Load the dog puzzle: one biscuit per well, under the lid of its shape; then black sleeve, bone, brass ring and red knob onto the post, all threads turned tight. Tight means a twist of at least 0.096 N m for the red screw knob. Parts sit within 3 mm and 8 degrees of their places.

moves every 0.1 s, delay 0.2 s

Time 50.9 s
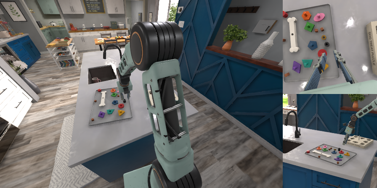C541 R466631387491596526593499537031e507515304 E484541

R454504471496497498500
R454504472496496498500e482508502
R455504473496496499500
R455505472495497499500
R455507472495496498500
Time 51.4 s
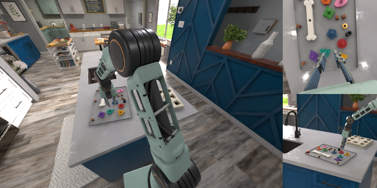C541 R441633372493598518590499543031e497518303 E484541

R457508474496496498500
R463508478497497499500
R468508480497497499500
R475509485497498499500
R480510488498498500500
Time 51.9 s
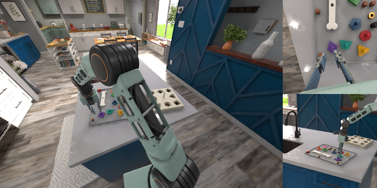C541 R418636357495599510588499548031e484525304 E484541

R487509492499499500500
R493507496
R498505499
hold
hold
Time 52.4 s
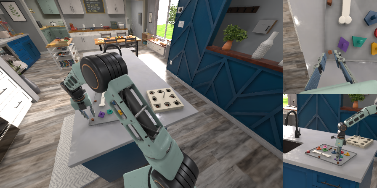C541 R408641351497600507586499550031e477531305 E484541

hold
R500506500500499500500
R501513500
R501515500500499500500
R501511500
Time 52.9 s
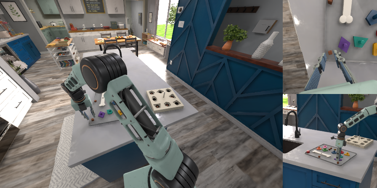C541 R408643351497600507586500551031e476531306 E484541

R500507500
R500505500
hold
hold
R500499500500500500483
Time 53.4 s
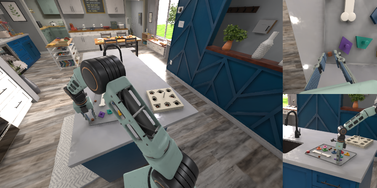C541 R408648351496600507586500552031e475533307 E484541

hold
R499500500
hold
hold
hold
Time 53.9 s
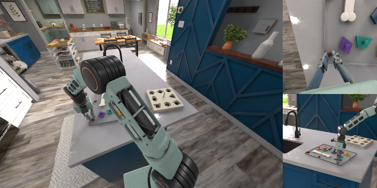C541 R408648351496600507586500552016e475533307 E484541

R502493501
R506486502
R516480504500501500500
R527480506500502500500
R539482509499502500500
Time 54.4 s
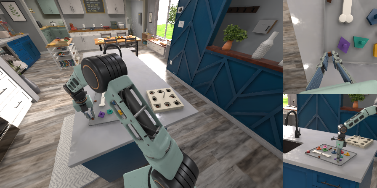C541 R412643352496600507586500551014e479530306 E484541

R547484510499503500500
R540489509
R521495505
R504500501
hold
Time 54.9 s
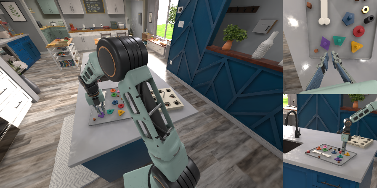C541 R430635357496600506588501548014e491521304 E484541

R498500500500500500517
R494500499
R487503497
R479505495
R474506495500501500500
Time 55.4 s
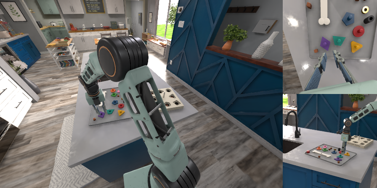C541 R428636356496600506588501548032e490521304 E484541

R473507495
R475507495501501500500
R480507496
R485506497
R491505498500501500500
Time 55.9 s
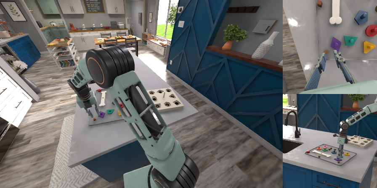C541 R415639353497600507588500547031e482527305 E484541

R495505499
hold
hold
R500500500
hold
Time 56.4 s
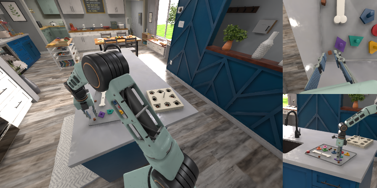C541 R412642353497600507589500546031e478530305 E484541

R500502499500499500500
R500508499500496500500
R500513499500495500500
R500513500500496500500
R499510500500497500500
R500507500
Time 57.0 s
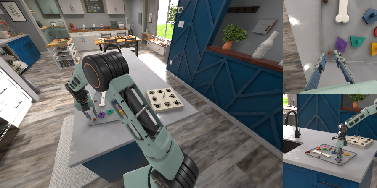C541 R412645352497600507586500550031e478531306 E484541

R500504500
R500502500
hold
R500500500500500500483
hold
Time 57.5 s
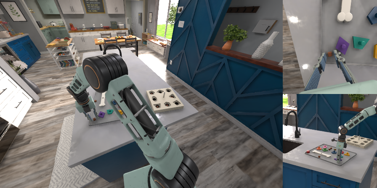C541 R411648352496600506585500553031e477532307 E484541

R500500500
hold
hold
hold
R501493500
R505485501
